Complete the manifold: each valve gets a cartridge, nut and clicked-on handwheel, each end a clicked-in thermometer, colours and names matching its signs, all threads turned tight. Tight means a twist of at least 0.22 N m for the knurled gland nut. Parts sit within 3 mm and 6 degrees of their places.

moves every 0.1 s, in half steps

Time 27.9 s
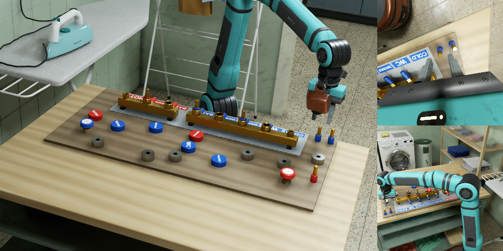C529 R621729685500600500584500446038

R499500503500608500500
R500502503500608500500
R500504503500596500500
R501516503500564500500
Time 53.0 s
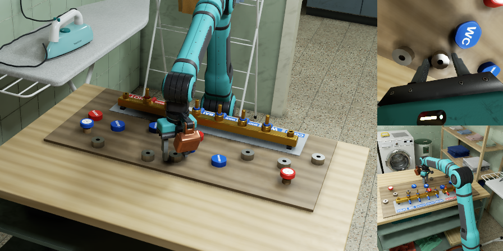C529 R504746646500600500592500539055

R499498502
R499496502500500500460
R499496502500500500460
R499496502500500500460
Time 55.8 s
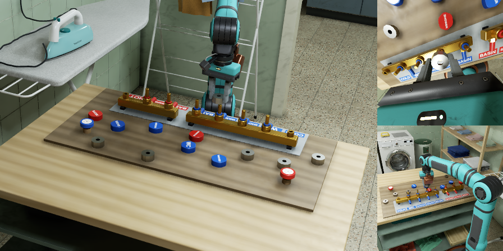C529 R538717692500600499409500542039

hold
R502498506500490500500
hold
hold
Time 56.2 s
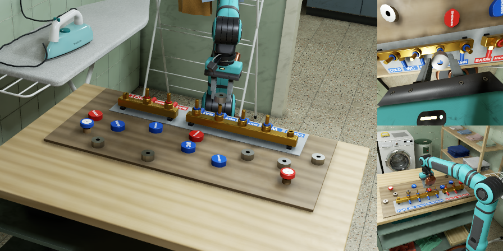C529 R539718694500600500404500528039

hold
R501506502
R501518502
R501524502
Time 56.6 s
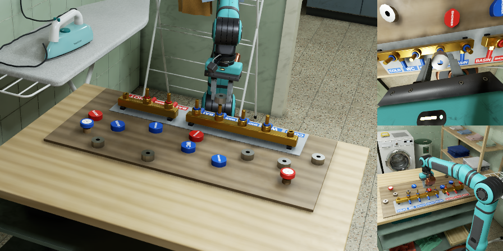C529 R539719694500600500404500528039

R499524504
R499528504
R499534502
R501538502
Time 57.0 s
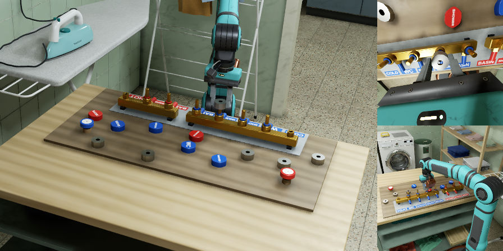C529 R539724694500600500404500528039

R501540502
R501534502
R499526502500508500500
R499516502500546500500
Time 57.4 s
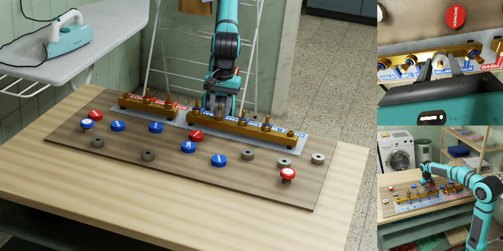C529 R539731694500600500404500529039

R501506502500590500500
R501500502500624500500
R501500502500638500500
R500500503500642500500
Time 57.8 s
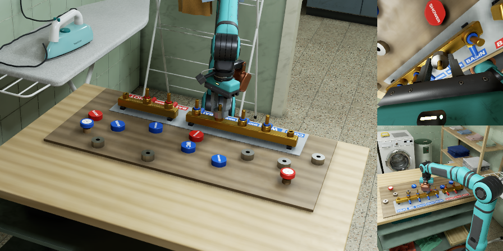C529 R539732694500600500438500579039

R499500502500644500500
R499500502500644500500
R500500502500644500500
R500500500500642500500
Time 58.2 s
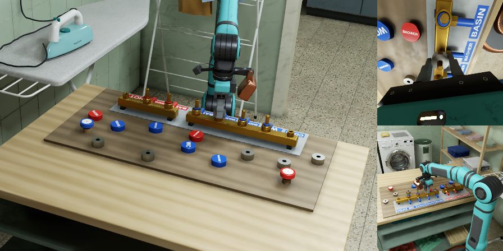C529 R539732694500600500507500600039

R500500500500642500500
R500500500500642500500
R500500500500644500500
R499500501500644500500
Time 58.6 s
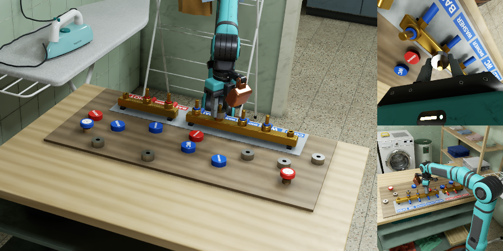C529 R539732694500600500585500553039

R499500502500644500500
R499500502500642500500
R500500502500642500500
R498500500500642500500
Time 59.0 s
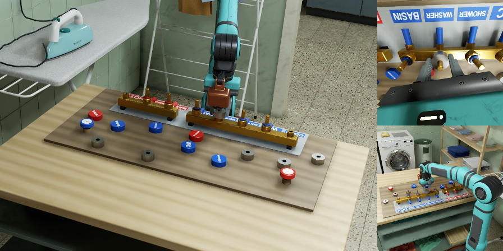C529 R539732694500600500599500483039

R498500501500644500500
R498500501500644500500
R498498501500644500500
R499498502500642500500
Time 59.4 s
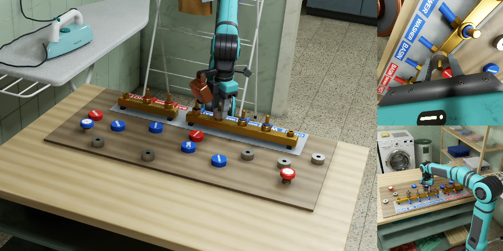C529 R539732694500600500553500415039

R499498502500642500500
R500498502500642500500
R498498502500644500500
R498498502500644500500
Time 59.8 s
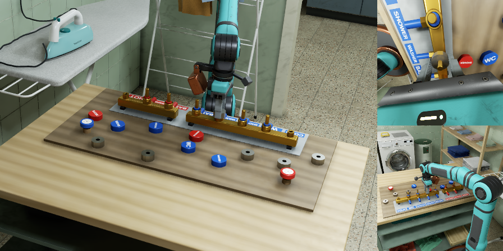C529 R539732694500600500463500407039

R499498503500642500500
R499498503500642500500
R499498501500634500500
R499498502500596500500
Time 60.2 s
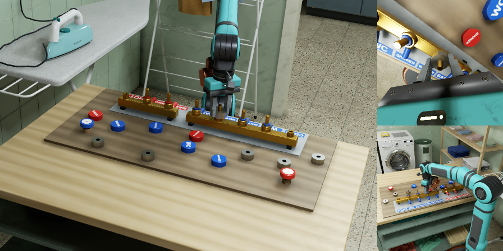C529 R539732694500600500406500465039

hold
hold
R500498502500504500500
hold
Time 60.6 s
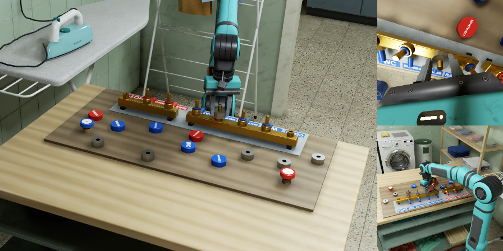C529 R539732694500600500401500486039

hold
hold
R500498502500500500510
hold
hold
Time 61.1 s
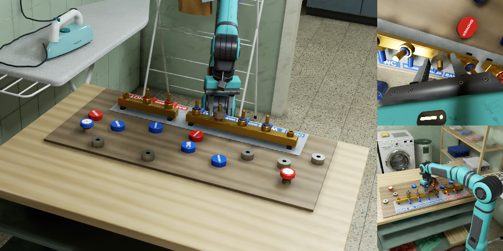C529 R539732694500600500401500487049

hold
R500498502500476500500
R500498502500434500500
R500498502500394500500
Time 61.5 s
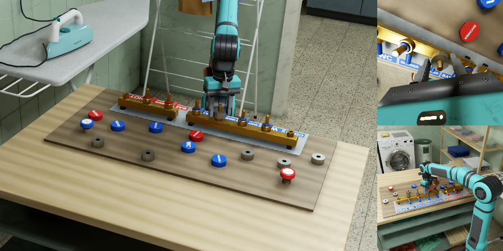C529 R539732694500600500406500466049

R499496502500372500500
R499496502500364500500
R499498502500364500500
R500498503500364500500
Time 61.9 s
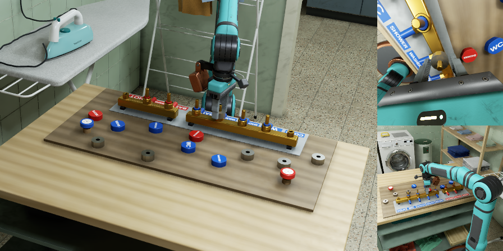C529 R539732694500600501458501409049

R499498503498364501500
R499498503498364501500
R500498502498364500500
R500498502500364500500
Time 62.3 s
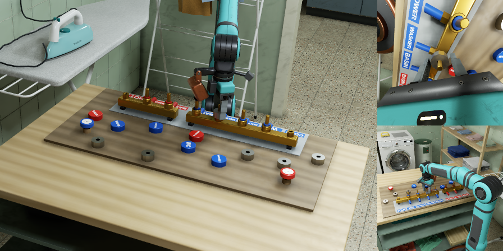C529 R539732694500600500536500407049

R499496502500364500500
R499496502500362500500
R500496503500362500500
R500498503500364500500
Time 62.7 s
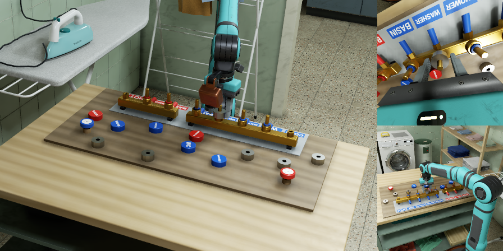C529 R539732694500600500592500462049

R499498503500364500500
R499498502499364498500
R500498502500364498500
R500496502500364500500
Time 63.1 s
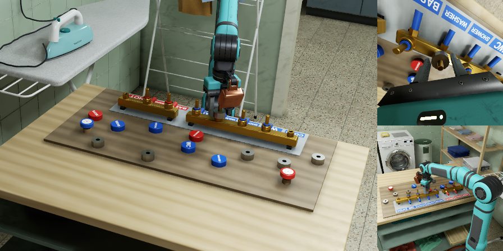C529 R539732694500600500592500540049

R499496502500364500500
R499496502500364500500
R500498503500364500500
R500498503500364500500
